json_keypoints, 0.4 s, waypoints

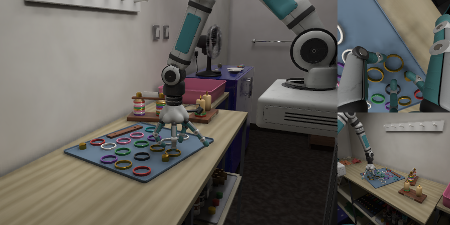R 475 42 43, 0 -1 -100, 18 98 -1, 62, tips 0 -39 141, 113 -36 129, 23 32 141, -23 31 140, -112 -36 130. Base. Camera 35 965 443, 43 -86 -27, -89 -45 0
{"arm": {"points": [475.8, 43.2, 163.0, 468.2, 1.9, 43.4, 482.8, 82.2, 42.6], "thumb": [0.0, -38.9, 140.5], "index": [112.9, -36.3, 129.1], "middle": [22.8, 31.7, 140.7], "ring": [-22.6, 31.2, 140.4], "little": [-111.6, -36.2, 130.4]}, "base": [0.0, 0.0, 0.000]}

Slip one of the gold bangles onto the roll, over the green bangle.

{"arm": {"points": [478.5, 43.4, 128.9, 470.8, 2.2, 9.3, 485.4, 82.3, 8.5], "thumb": [0.0, -37.6, 139.4], "index": [112.7, -36.1, 129.2], "middle": [22.5, 30.9, 140.0], "ring": [-22.2, 30.8, 139.5], "little": [-113.7, -36.9, 128.2]}, "base": [0.0, -0.1, 0.000]}
